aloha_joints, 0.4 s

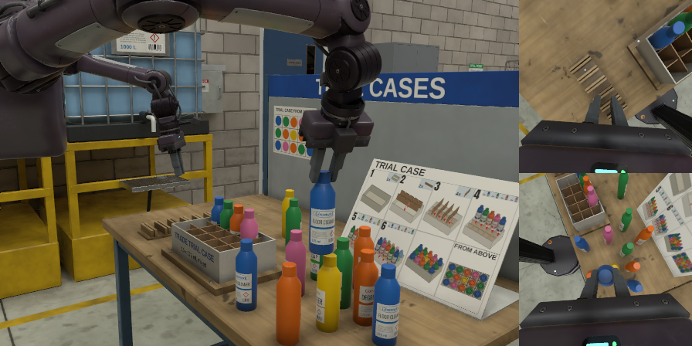R joints 119 62 -122 79 -73 38 -150, 538 -360 1132, 8 45 -89, 98 -18 0, 25. L joints 111 71 -123 103 -64 4 -93, 487 356 1018, 17 -11 -98, -57 -82 0, 18. Torso joints 835. Base. Camera 73 -1027 1290, 44 88 -19, 89 -45 1
[1.937, 1.237, -2.147, 1.795, -1.111, 0.074, -1.628, 0.16, 2.081, 1.081, -2.135, 1.374, -1.273, 0.668, -2.620, 0.23, 0.835, 0.000, 0.000, 0.000]

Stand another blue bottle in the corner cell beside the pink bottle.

[1.938, 1.239, -2.147, 1.796, -1.112, 0.074, -1.628, 0.16, 2.064, 0.950, -2.068, 1.506, -1.177, 0.661, -2.414, 0.18, 0.834, 0.000, 0.000, 0.000]
